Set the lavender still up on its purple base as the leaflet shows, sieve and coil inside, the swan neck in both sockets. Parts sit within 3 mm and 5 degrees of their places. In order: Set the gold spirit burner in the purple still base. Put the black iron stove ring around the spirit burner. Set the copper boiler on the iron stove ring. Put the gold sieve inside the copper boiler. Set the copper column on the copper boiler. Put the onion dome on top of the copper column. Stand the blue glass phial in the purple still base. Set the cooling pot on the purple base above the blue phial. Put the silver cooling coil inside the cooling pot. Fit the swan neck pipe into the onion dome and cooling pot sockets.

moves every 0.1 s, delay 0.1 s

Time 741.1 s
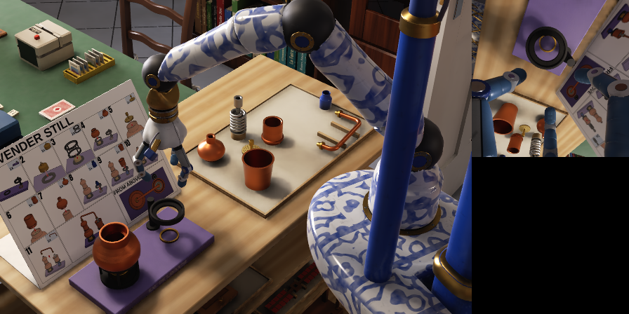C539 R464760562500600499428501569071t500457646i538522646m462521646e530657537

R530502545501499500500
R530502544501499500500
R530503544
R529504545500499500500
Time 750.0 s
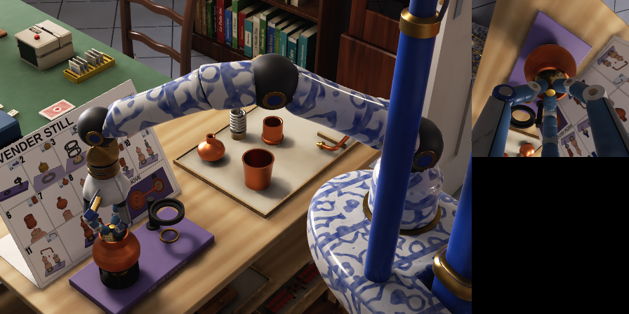C539 R437764521500600500424500564009t500487646i511506646m489506646e515676520

R501499500t500498499i501501499m499501499
R501497501t500498499i502501499m498501499
R502488503t500491500i508504500m492505500
R505481507t500485501i513507501m487508501
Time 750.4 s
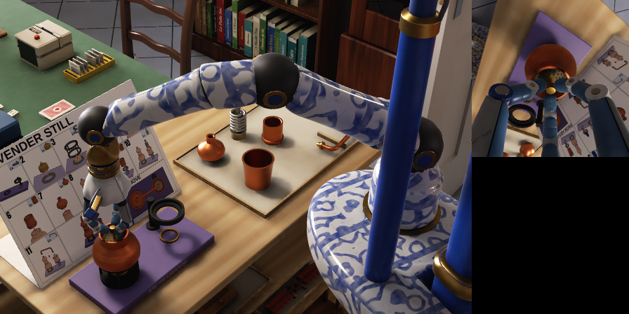C539 R437763521500600500424500564014t500485645i513508645m487507645e515676521

R515484521t500481501i516509501m483510501
R526491536t500481501i517510501m483510501
R532497545t500482501i517510501m483510501
R533501547t500484500i516509500m484509500
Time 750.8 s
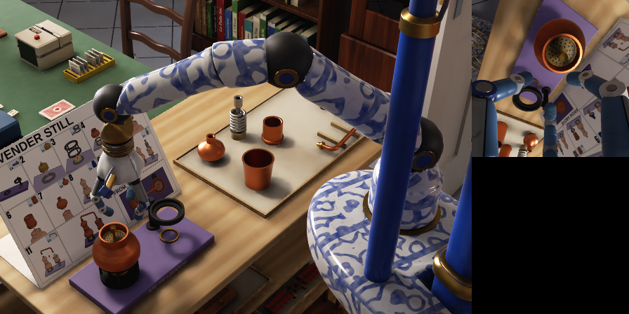C539 R445757532499600500424500565057t500462646i531518646m469518646e520668524

R533504546t500489500m489506500
R533505546i506504500e515485515
R533506546
R533507546
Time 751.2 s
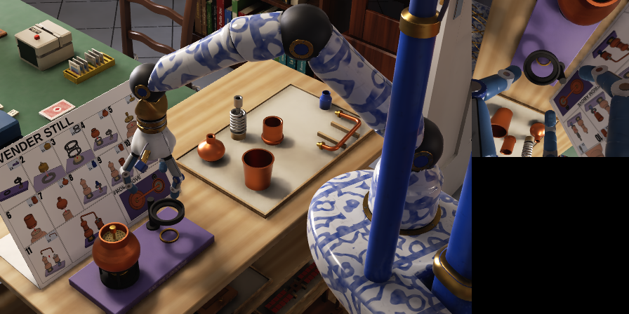C539 R459759552499600500423500564085t500449647i544525647m456525646e528659532

R533507546
R533507546
R533507546
R533508546
